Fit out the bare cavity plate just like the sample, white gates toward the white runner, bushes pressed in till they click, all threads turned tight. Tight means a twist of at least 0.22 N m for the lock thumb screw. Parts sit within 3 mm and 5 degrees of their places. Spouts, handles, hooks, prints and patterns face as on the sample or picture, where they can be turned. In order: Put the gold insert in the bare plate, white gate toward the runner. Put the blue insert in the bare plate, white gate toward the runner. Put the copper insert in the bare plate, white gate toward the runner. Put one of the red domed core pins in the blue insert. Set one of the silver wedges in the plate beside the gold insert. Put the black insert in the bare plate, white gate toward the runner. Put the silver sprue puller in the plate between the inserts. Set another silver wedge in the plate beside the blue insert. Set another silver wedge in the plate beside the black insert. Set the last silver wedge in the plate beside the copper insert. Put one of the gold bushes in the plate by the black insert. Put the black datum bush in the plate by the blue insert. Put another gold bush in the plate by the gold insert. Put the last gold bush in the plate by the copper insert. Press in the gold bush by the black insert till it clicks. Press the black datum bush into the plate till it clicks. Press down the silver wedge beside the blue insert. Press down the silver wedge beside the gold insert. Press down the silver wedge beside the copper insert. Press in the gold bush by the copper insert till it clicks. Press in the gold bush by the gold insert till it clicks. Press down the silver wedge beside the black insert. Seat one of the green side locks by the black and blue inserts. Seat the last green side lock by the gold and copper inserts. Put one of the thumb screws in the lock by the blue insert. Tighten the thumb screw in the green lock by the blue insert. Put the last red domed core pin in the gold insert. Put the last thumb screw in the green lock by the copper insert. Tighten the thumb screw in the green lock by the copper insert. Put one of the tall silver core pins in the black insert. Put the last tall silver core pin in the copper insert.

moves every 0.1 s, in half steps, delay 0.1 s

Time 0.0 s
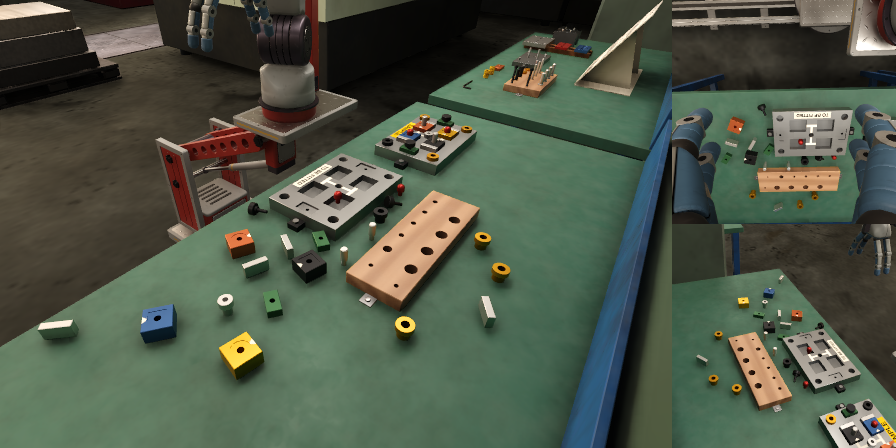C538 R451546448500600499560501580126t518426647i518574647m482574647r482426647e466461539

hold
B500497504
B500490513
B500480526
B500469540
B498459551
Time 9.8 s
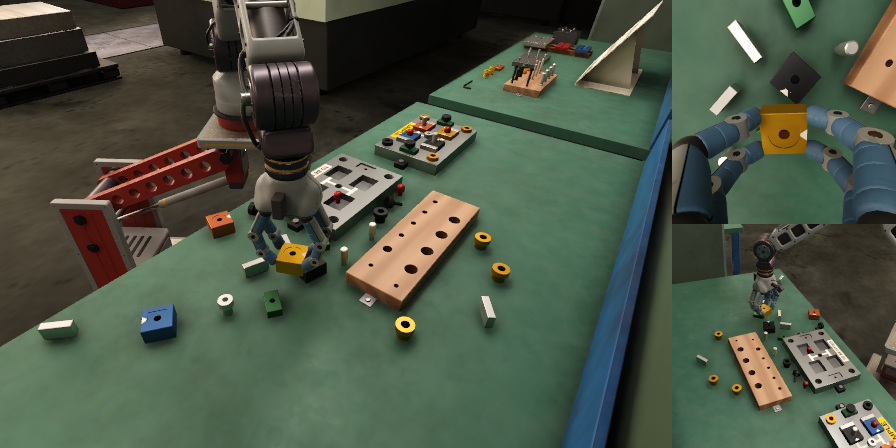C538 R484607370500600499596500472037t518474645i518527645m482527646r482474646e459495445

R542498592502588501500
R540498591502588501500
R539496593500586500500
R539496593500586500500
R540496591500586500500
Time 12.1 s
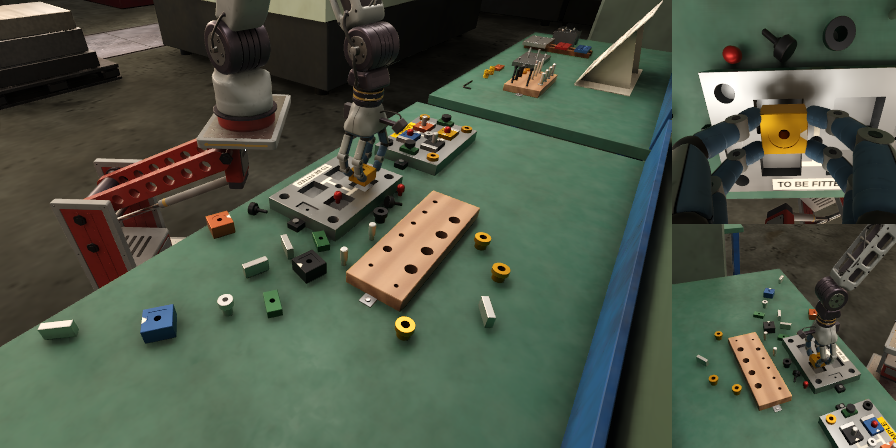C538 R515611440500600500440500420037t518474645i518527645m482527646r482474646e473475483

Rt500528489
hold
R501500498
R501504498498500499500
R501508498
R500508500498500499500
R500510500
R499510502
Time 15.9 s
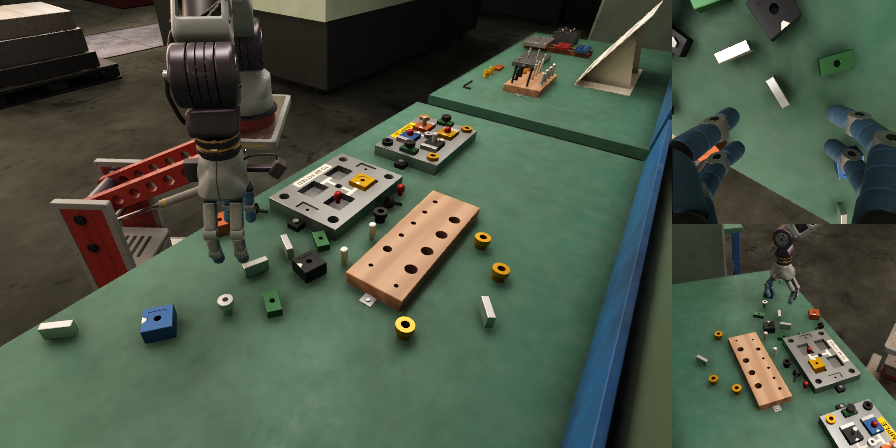C538 R457604371500600500508500400081t518452646i518548647m482548647r482452647e447487450

R421504405497470500500
R422512406499478502500
R428524413499484502500
R449536441
R475542470
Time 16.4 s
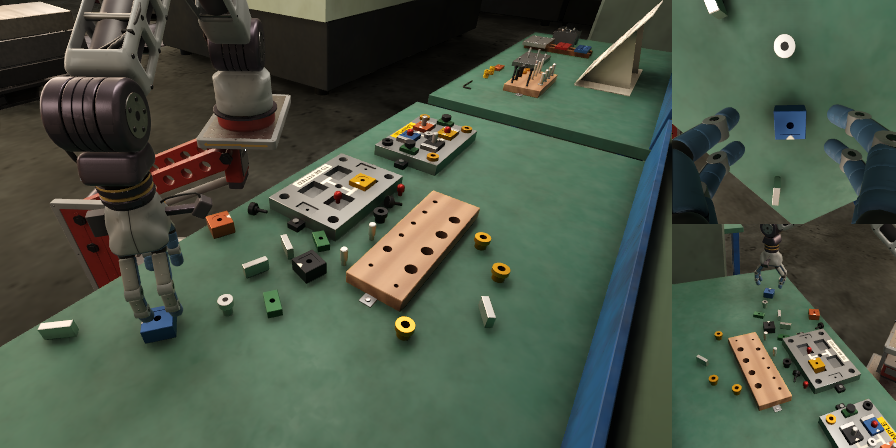C538 R436607347500600500529500404081t518452646i518548647m482548647r482452647e437504434

R494530488
R498510499500500500500
hold
R500500500
R500504500t500503500i500499500m500499500r500502500
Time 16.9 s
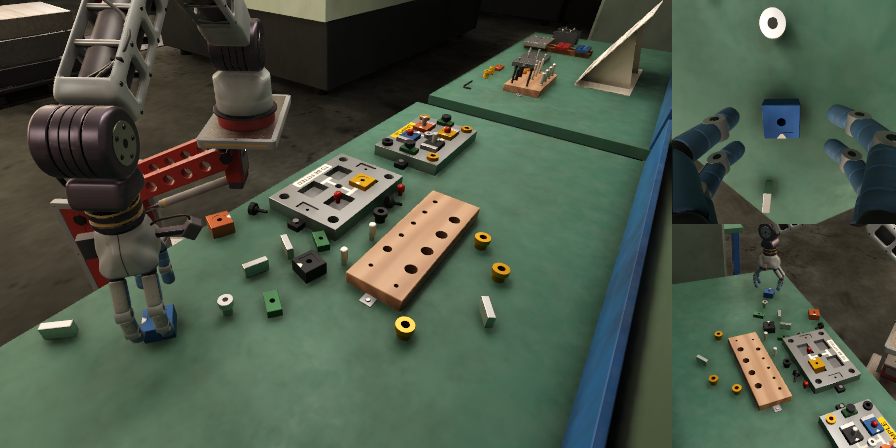C538 R434612344500600500530500404081t518452646i518548647m482548647r482452647e435510430

R496524502t500506500i500495500m500495500r500505500
R492544504500502500500t500509500i500492500m500492500r500509500
R493542502t500511500i500489500m500489500r500511500
R496526502t500511500i500489500m500489500r500511500
R499512502t500511500i500489500m500489500r500511500
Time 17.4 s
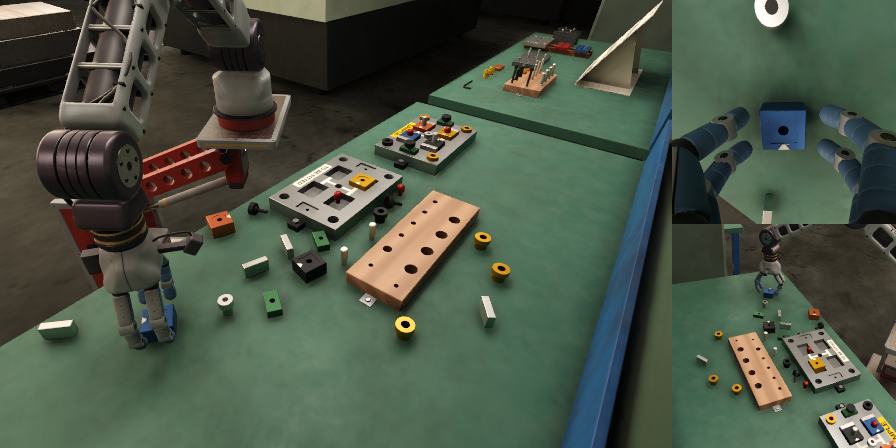C538 R433620345500600500529500404060t518463646i518539647m482539647r482461647e435512428

Rt500510500i500488500m500488500r500512500
Rt500505499i500492498m500492498r500508498
Rt500519494i500473491m500473491r500527491
Rt500531487i500458480m500458480r500541480
Rt500534484i500454475m500454475r500545476
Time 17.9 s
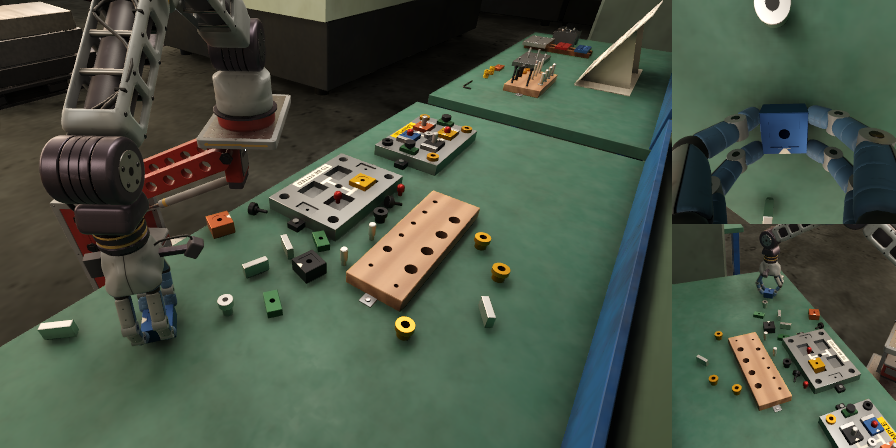C538 R433621345500600500529500404038t518474646i518527646m482527646r482474645e435513428

Rt500532485i500456477m500456477r500543478
Rt500529487i500458479m500458479r500540480
Rt500528488i500460481m500460481r500538482
Rt500527489i500461482m500461482r500537483
R500496500t500526489i500462483m500462483r500536484
R500494500t500525490i500463484m500463484r500535485
hold
Rm500464484r500534485
Ri500464484
hold
R500486503
R504462508500502500500
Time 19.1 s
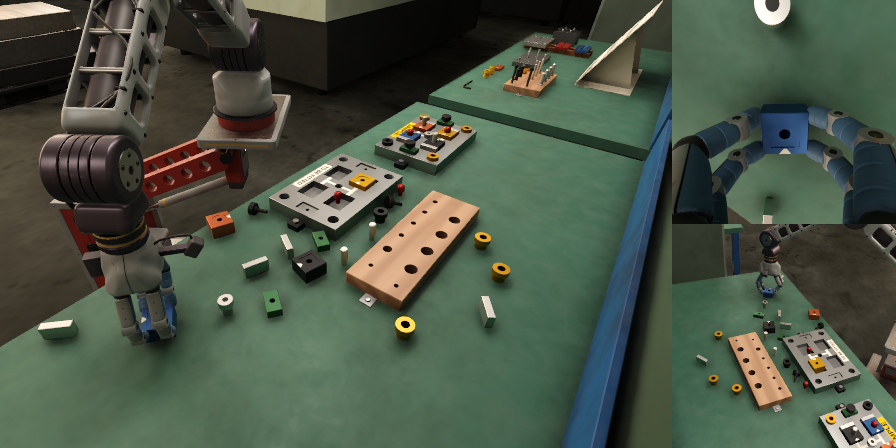C538 R433620345500600500529500404037t518474646i518528646m482527646r482474645e435513428

R519448529498514499500
R540448561500532500500
R551460582500550500500
R555478587500566500500
R552490588502576501500
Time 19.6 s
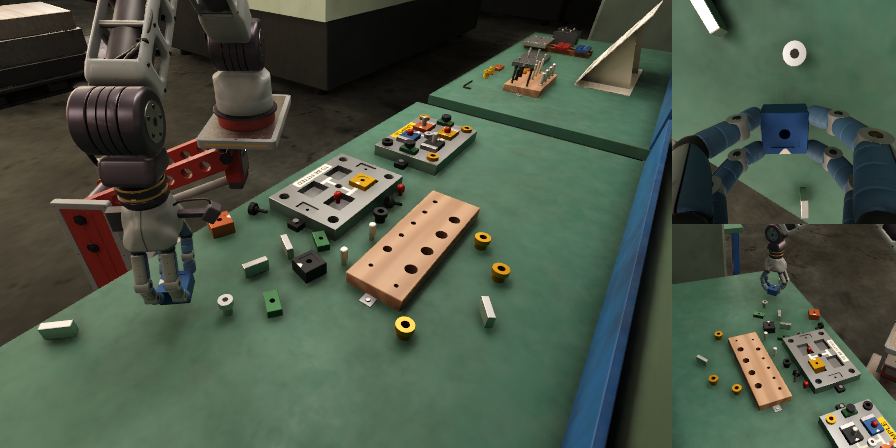C538 R440610356500600499507499400037t518474646i518528646m482527646r482474645e438499438

R554496586502580501500
R552496585500582500500
R552498585500584500500
R552498585500584500500
R552498585503582500500
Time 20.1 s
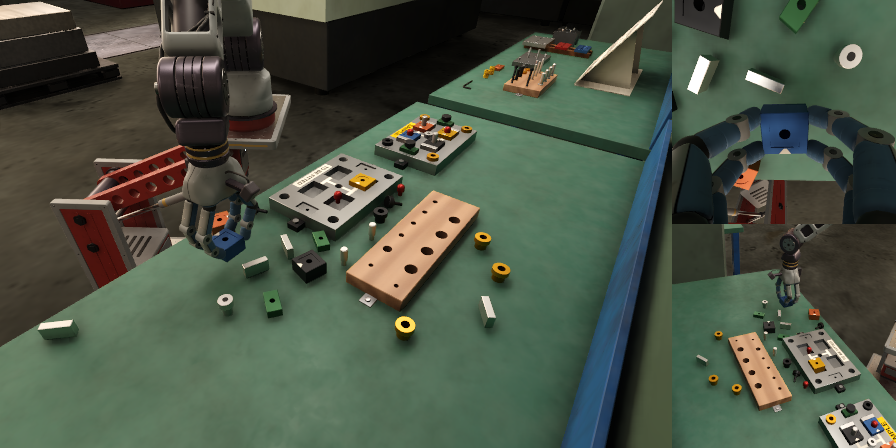C538 R456609382500600499432499427037t518474646i518528646m482527646r482474645e447484455

R550496584501582498500
R550498584500582500500
R552498585502582501500
R552498585502582501500
R552496585500582500500
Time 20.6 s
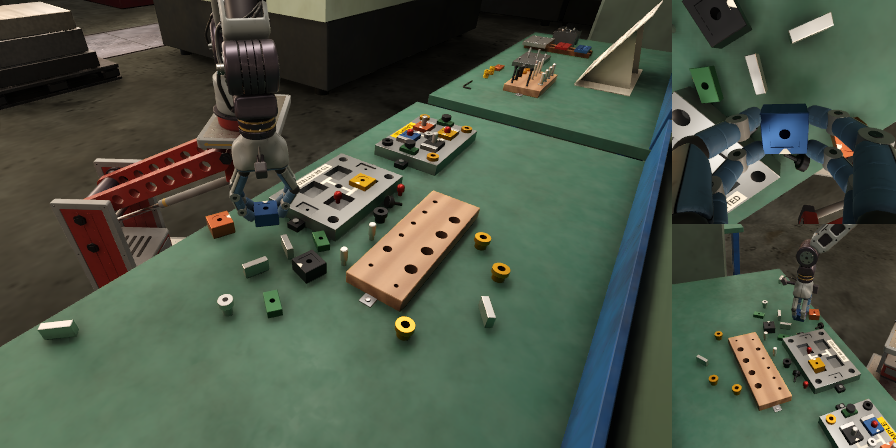C538 R469609403500600500401500487037t518474646i518528646m482527646r482474645e452477465

R552496585500582500500
R555498587500574500500
R557498591500560500500
R550502581501540498500
R534508559501520498500
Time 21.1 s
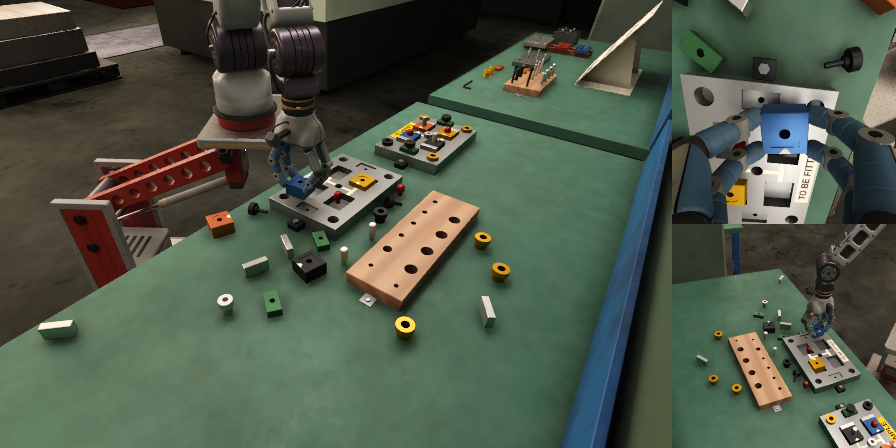C538 R485609429500600499417500556037t518474646i518528646m482527646r482474645e458471480

R520510534
hold
hold
hold
hold
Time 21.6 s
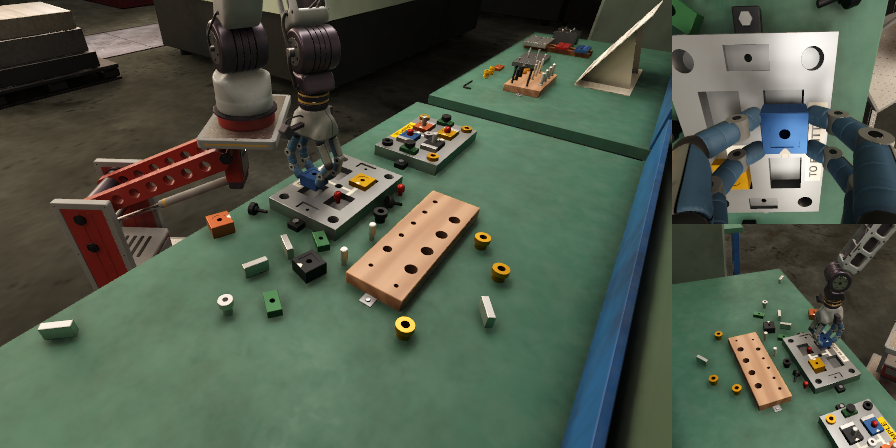C538 R489611435500600500420500560037t518474646i518528646m482527646r482474645e460471481

hold
R500500500
hold
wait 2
R500500500
R501504498499500502500
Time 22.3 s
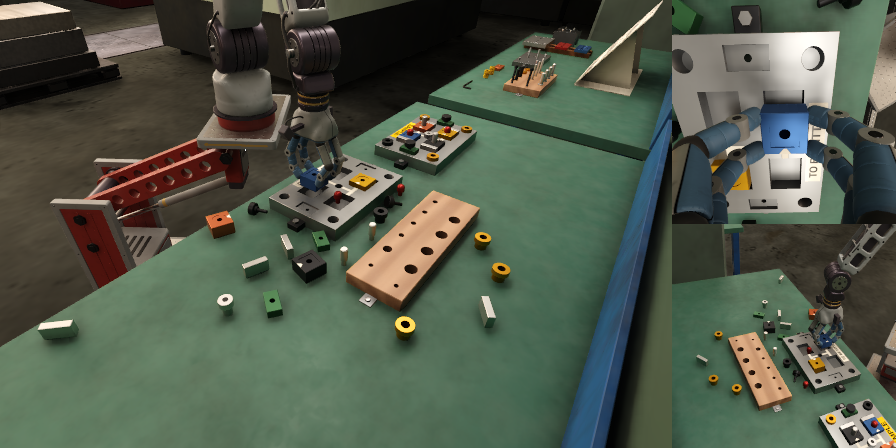C538 R489611435500600500420500560037t518474646i518528646m482527646r482474645e460471481

R501508498498500503500
R500510500
R499510502
R500510500
R502508501
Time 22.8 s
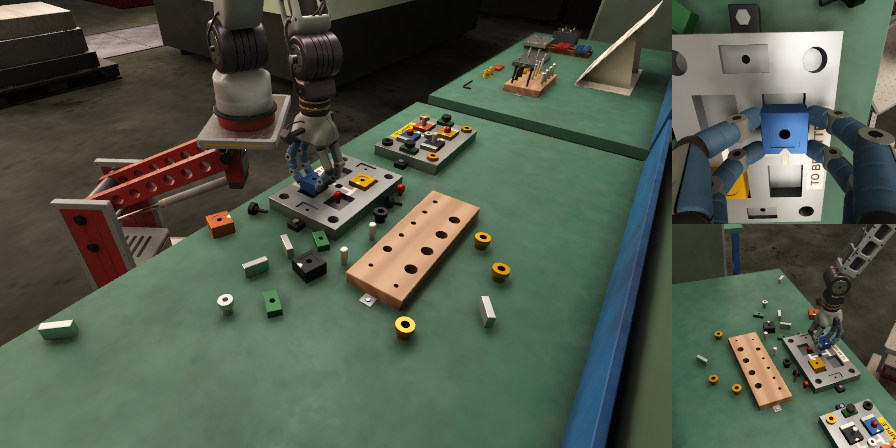C538 R489615435499600499420500560037t518474646i518528646m482527646r482474645e462473479

R502508501
R500508500
R500508500
hold
hold
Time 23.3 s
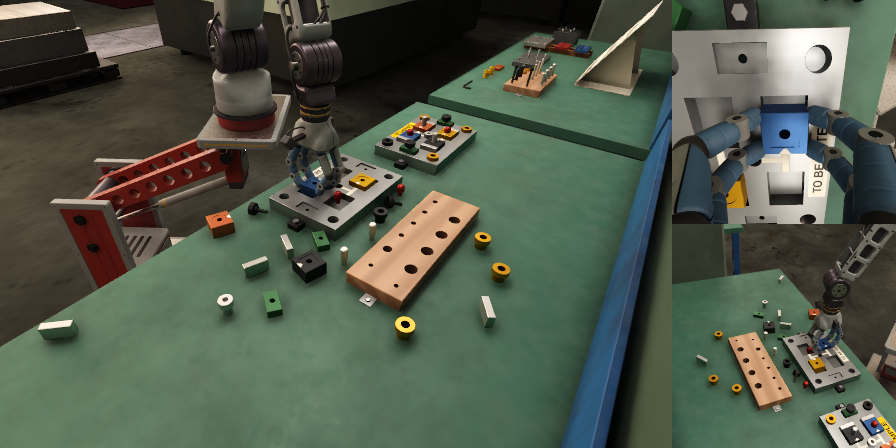C538 R489617435499600499420500560037t518474646i518528646m482527646r482474645e463474477

R500498500t500524491i500465486m500466486r500532487
R500502500t500512496i500482495m500483495r500516495
R500500500500502500500t500499500i500499500m500499500r500501500
R500500500i500501500m500501500r500499500
hold
R500496500t500500499
R500486500500498500500t500499500i500501500m500501500r500499500
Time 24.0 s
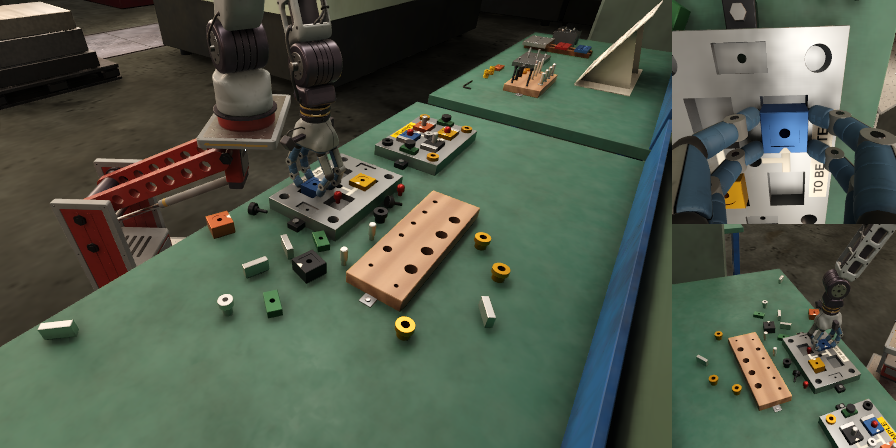C538 R489617435499600499420500561042t518472646i518530646m482530646r482472646e463474477

R495470496t500495500i500505500m500505500r500495500
R487456488500502500500t500491501i500509500m500509501r500490501
R459456465500512500500t500488501i500511500m500511500r500488501
R430466444500520500500t500488500i500512500m500512500r500488500
R413480429500526500500t500489500i500511500m500511500r500488500
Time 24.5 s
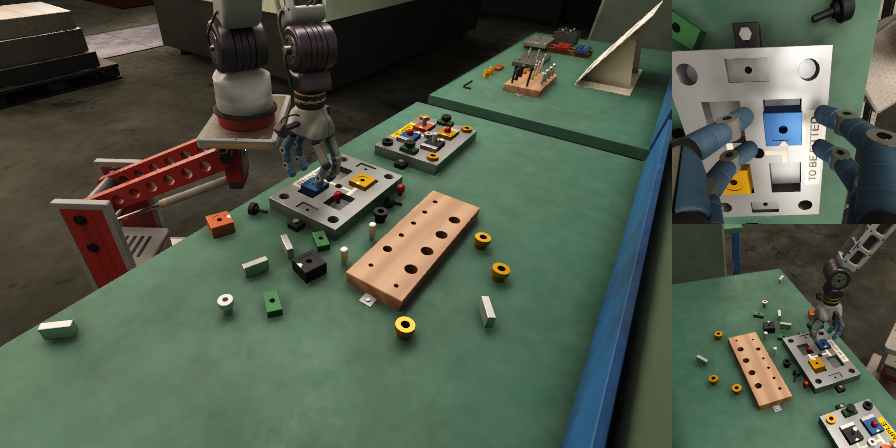C538 R485609431499600499422500563059t518463646i518538646m482537647r482463647e458470481

R411492425500530500500
R409500424502532501500r500495500
R408502426500532500500
R410506427500528500500
R416512431500524500500
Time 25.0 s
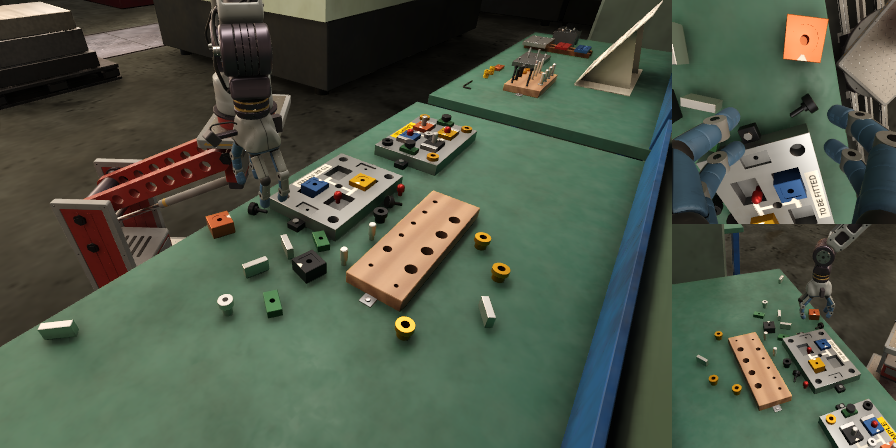C538 R460607412500600500442500582080t518452646i518548646m482548647r482452647e447473472

R443526453500514500500
R469534475499506502500
R490524490
R497508498
hold
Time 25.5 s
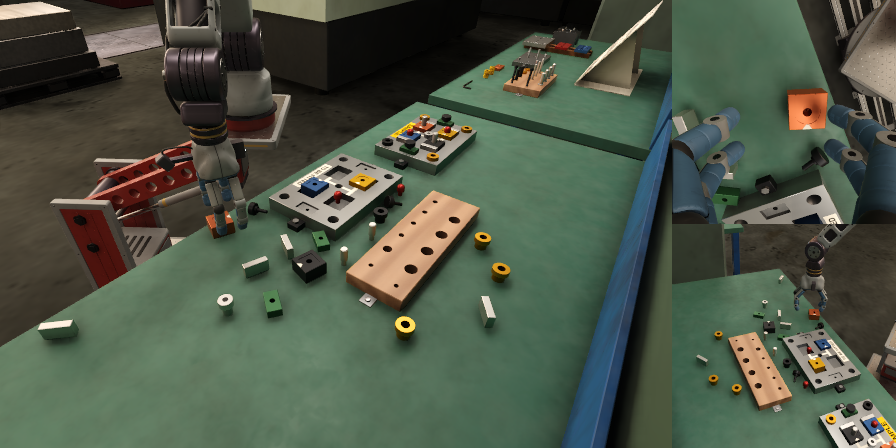C538 R447612401500600500452500588080t518452646i518548646m482548647r482452646e442478462

hold
R492478511
R482464521500498500500
R477490525500496500500
R479528522
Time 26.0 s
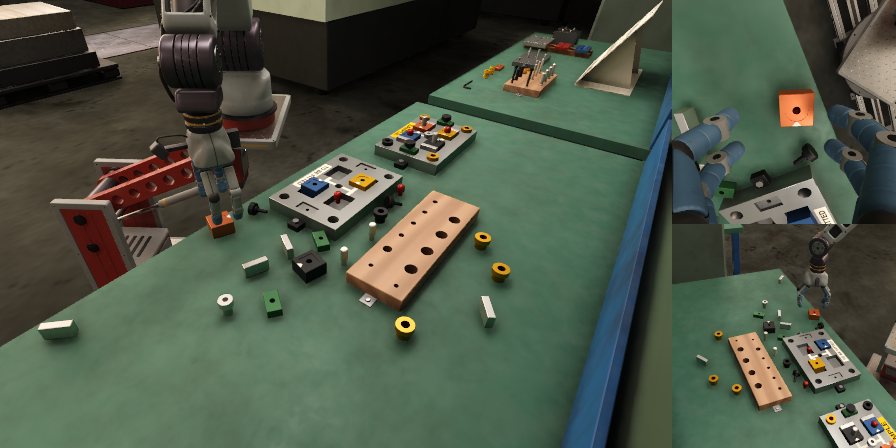C538 R444608404500600499451500587080t518452646i518548646m482548647r482452646e440475466

R488528513500498500500
R496510505
hold
hold
R500524500t500505500i500496500m500497500r500504500
R500546500t500508500i500493500m500493500r500507500
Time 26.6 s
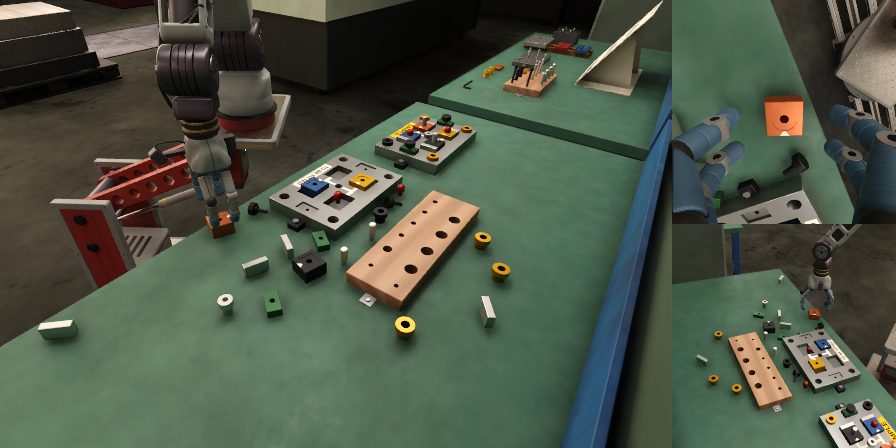C538 R442612406500600500450500587080t518452646i518548646m482548647r482452646e439476465

R500544500t500511500i500490500m500490500r500510500
R499524502501500498500t500511500i500489500m500489500r500511500
R500510500t500511500i500488500m500488500r500512500
R500502500t500511500i500488500m500488500r500512500
Rt500505500i500494500m500494500r500510500
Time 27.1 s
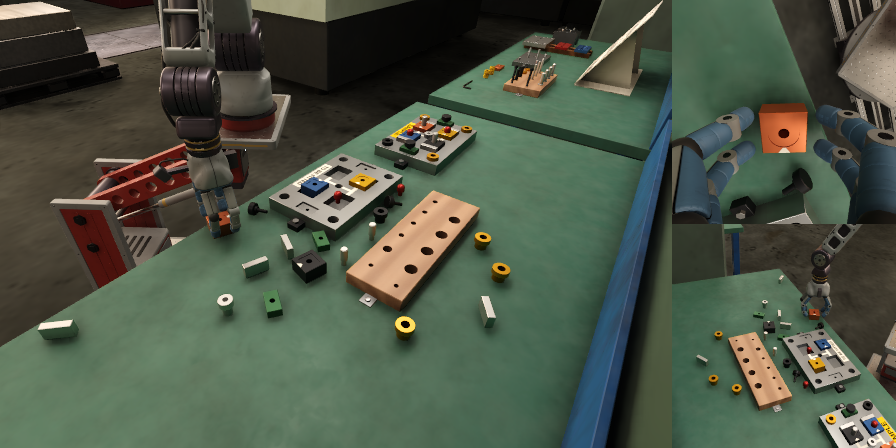C538 R442621406500600500450500587052t518467647i518535646m482536647r482464647e439480459

Rt500504500i500495500m500495500r500505500
Rt500506498i500491498m500491498r500508498
Rt500520493i500472490m500472490r500526490
Rt500531487i500458480m500458480r500541480
R500500500t500531486i500458479m500458479r500541479
R500496500t500528488i500461482m500461482r500538482
R503476502t500526489i500463483m500463483r500536484
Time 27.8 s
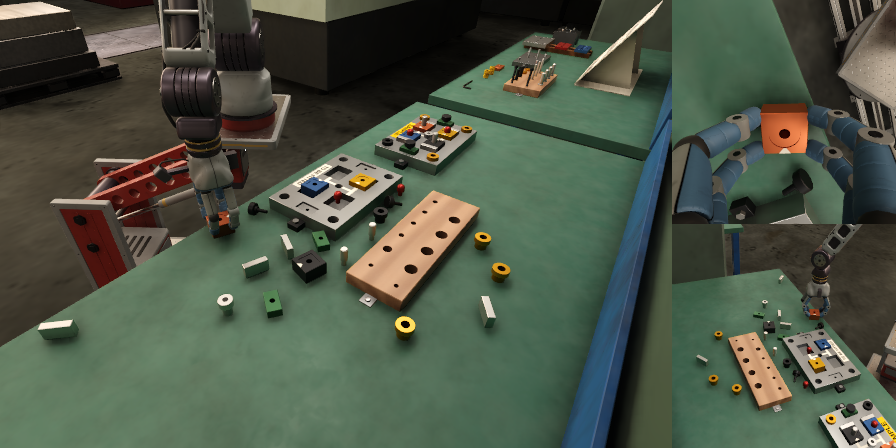C538 R442621406500600500450500587037t518474646i518527646m482527646r482474646e439480459

R510452507499494502500t500525490i500464484m500464484r500534485
R529442521499470502500t500524491i500465485m500465485r500533486
R550444537500442500500
R555458540501420498500
R551474539501406498500m500466486
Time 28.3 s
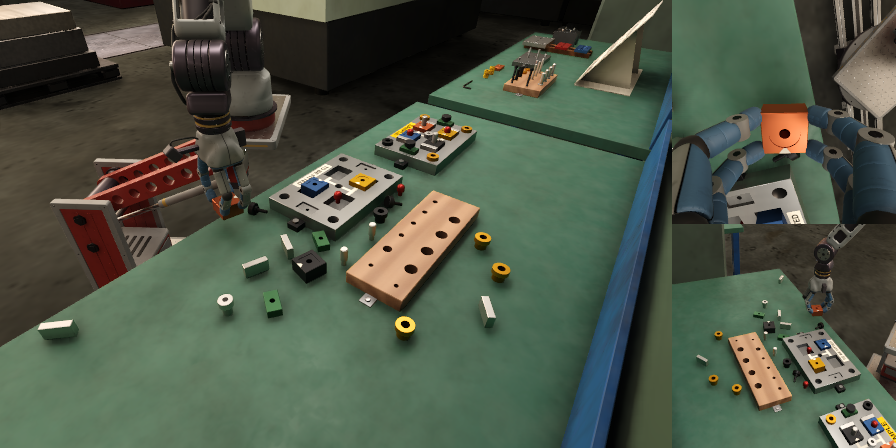C538 R448610411500600500432500574037t519474646i518528646m482527646r482474646e442474470

R547486537501402498500
R547490537501402498500
R547494534500400500500t500523491i500466486r500532487
R546496536500400500500
R546496536501400498500
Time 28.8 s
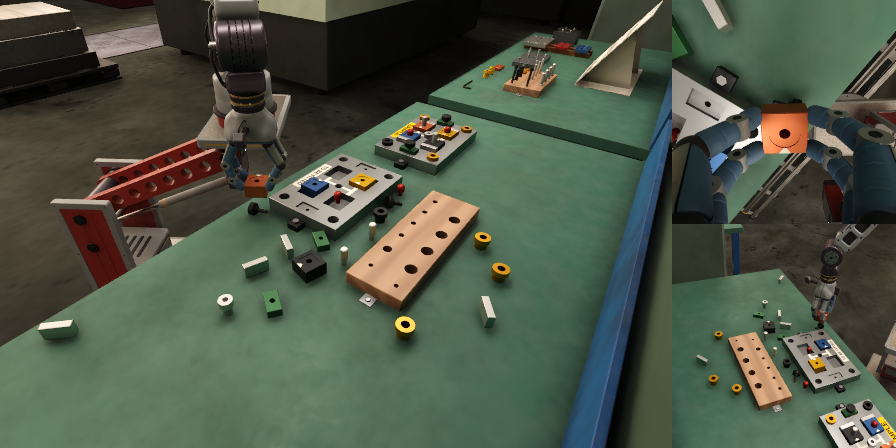C538 R461606421499600500400499493038t519474646i518528646m482527646r482474646e447470478

R546496536501400498500
R547498534501402498500
R546498536501402498500
R546498536501400498500
R547498537501400498500
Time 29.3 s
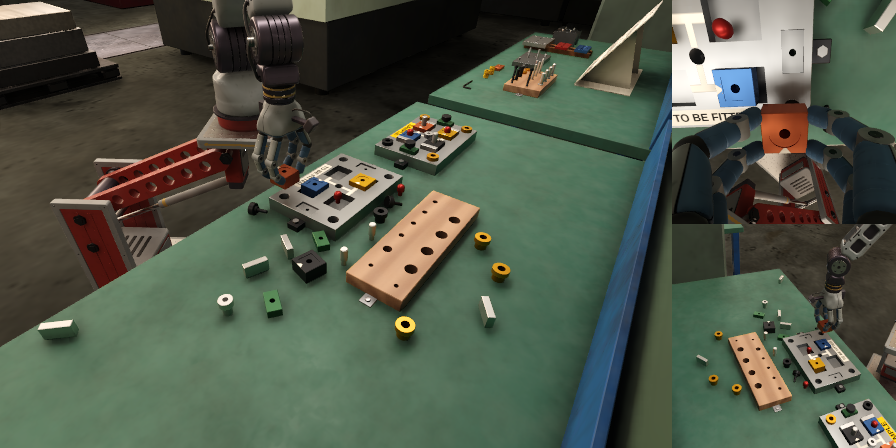C538 R475606431499600500454500411038t519474646i518528646m482527646r482474646e453468485

R547498537501402498500
R546498536501402498500
R547498534501400498500
R550498537501402498500
R557500544501412498500
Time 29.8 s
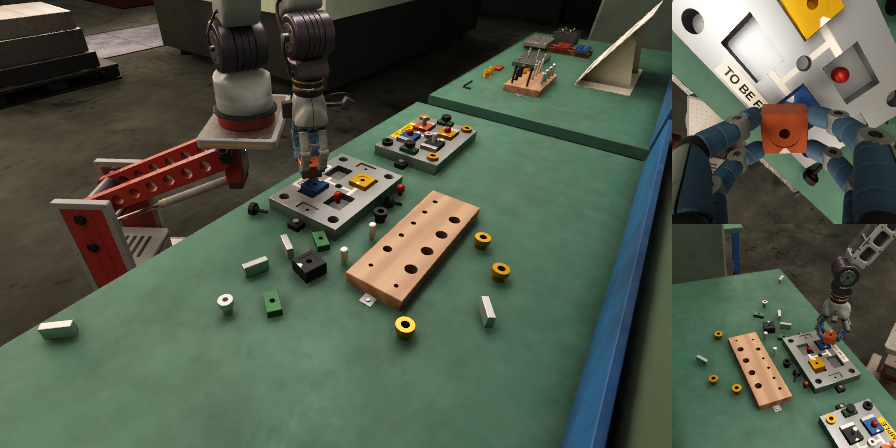C538 R487606440500600500536500407038t519474646i518528646m482527646r482474646e457468488

R562506548500424500500
R549518538500454500500
R530528524501482498500
R513520509501496498500
hold
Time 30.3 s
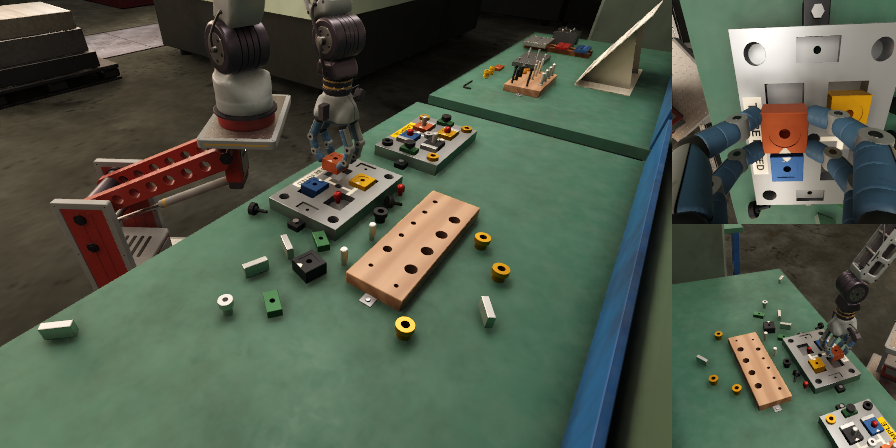C538 R501611451500600500580500440038t519474646i518528646m482527646r482474646e465470489

hold
R500498500
R502502501
R500506503501498498500
R499508502
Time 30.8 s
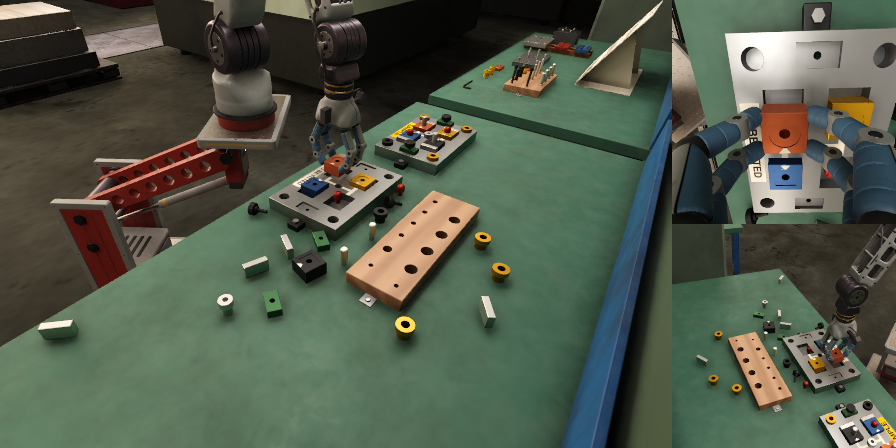C538 R501612451500600500580500440038t519474646i518528646m482527646r482474646e466470488

R500510500
R500510500
R500508500
R498508499
R498510499
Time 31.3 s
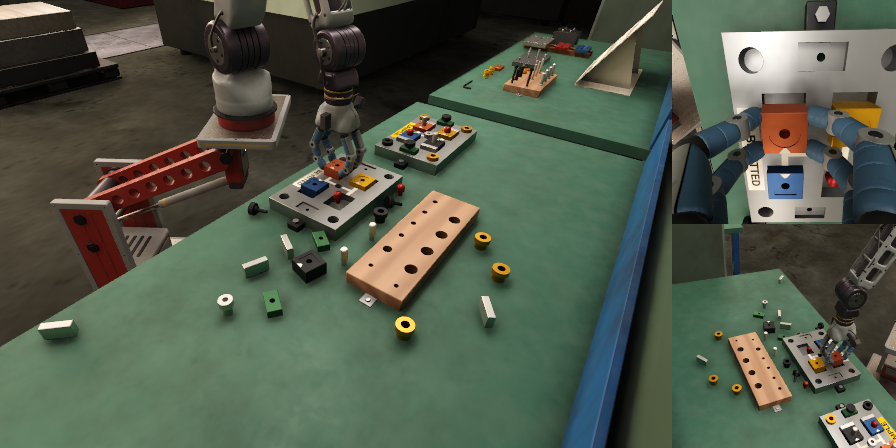C538 R501615451501600501580500440038t519474646i518528646m482527646r482474646e467471487

R500510500
R500506500
hold
hold
Rt500523492m500467487r500531488
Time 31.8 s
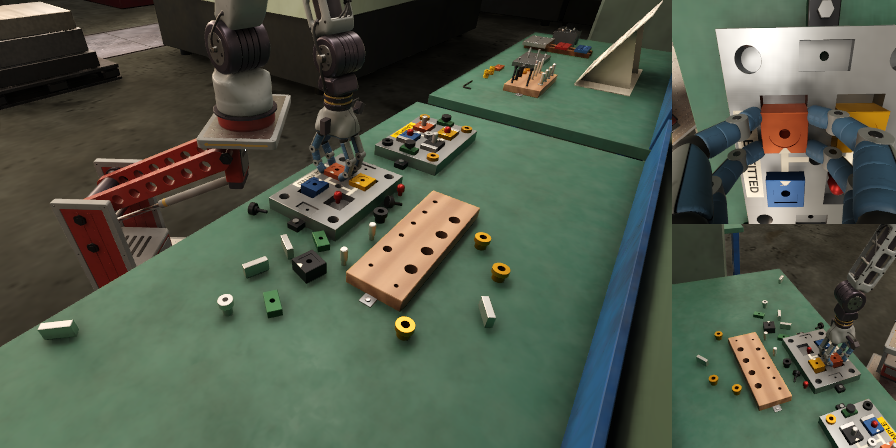C538 R501617451501600501580500440038t519474646i518528646m482527646r482474646e469472485

R500500500500502500500t500511497i500483495m500483495r500516496
Rt500499500i500500501m500499500r500501500
Ri500501500m500501500r500500499
Rr500500499
R500494500t500500499i500501500m500501500
R501486498i500501500m500501500r500499500
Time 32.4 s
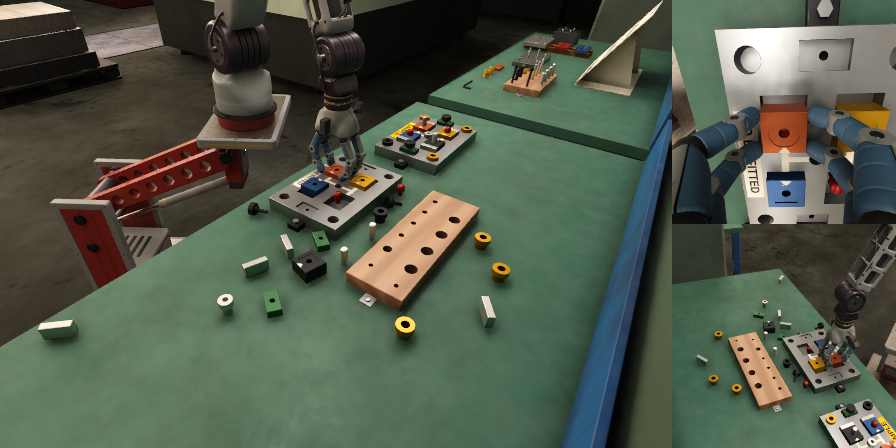C538 R501617451501600500580500440042t519471646i518530646m482529646r482471646e469472485

R501468496503506502500t500495500i500505500m500505500r500495500
R499456487507520508500t500493501i500506500m500506500r500493501
R498456472511548518500i500504500r500495501
R500468453516576532500i500502500
R498482442517588542500r500499500
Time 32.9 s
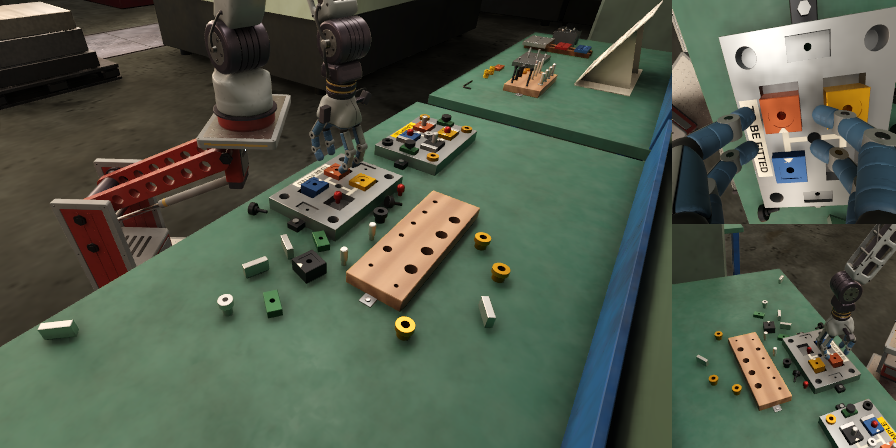C538 R501609448495600506568508427053t519465646i518535646m482534646r482465647e466471487

R497494436513588549500
R497500436508586553500
R498502439503578554500
R496506448499554542500
R497512460500530524500
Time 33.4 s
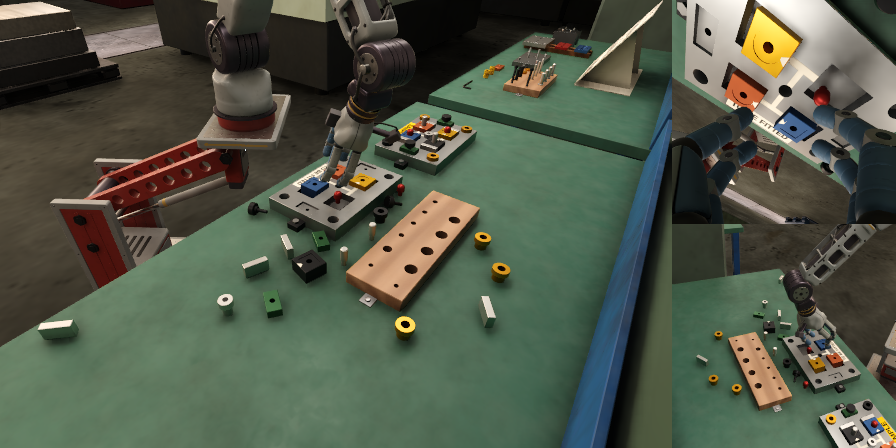C538 R499606432467589531487528405054t519465647i518535646m482535646r482465647e478485467

R497508478
hold
R500500500500500500500
hold
R500504500t500502500i500498500m500499500r500502500
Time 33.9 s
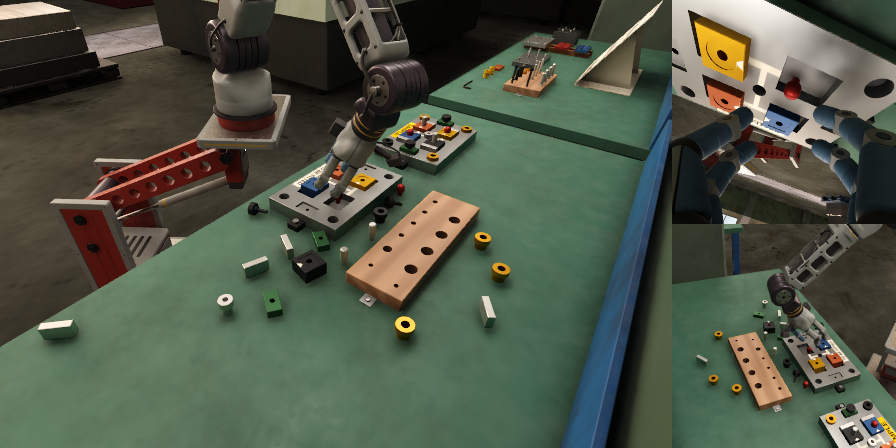C538 R498607427462585536471526408054t519465647i518535646m482535646r482465647e480491460

R500524500t500505500i500495500m500495500r500505500
R498546499t500508500i500492500m500492500r500509500
R498544499t500510500i500490500m500489500r500511500
R499526502t500511500i500488500m500489500r500511500
R499512502t500511500i500488500m500489500r500511500
